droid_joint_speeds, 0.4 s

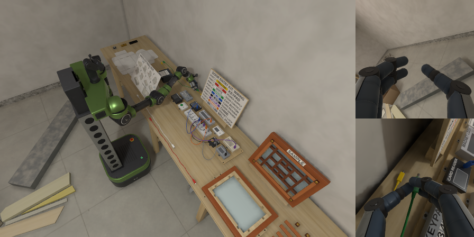R joints -19 67 42 -24 -72 144, 844 -104 88, 21 -68 -71, -80 -53 27, 0, tips 0 -10 144, 12 -1 143, -12 12 147. L joints 81 23 126 -21 -102 73, 14 767 137, -77 59 -25, 55 42 -72, 22, tips 0 20 145, 12 -20 147, -12 -19 147. Torso joints 379. Base. Camera -29 -1162 1360, 33 52 -79, 85 -53 0

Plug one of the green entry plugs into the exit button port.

[0.05, -0.01, 0.63, 0.15, -0.34, -0.21, 1.00, 0.000, 0.000, 0.000, 0.000, 0.000, 0.000, 0.000, 0.000, 0.000, 0.00, 0.00, 0.00, 0.00, 0.00, 0.00, 0.82, 0.000, 0.000, 0.000, 0.000, 0.000, 0.000, 0.000, 0.000, 0.000, 0.000, 0.000, 0.000, 0.000]
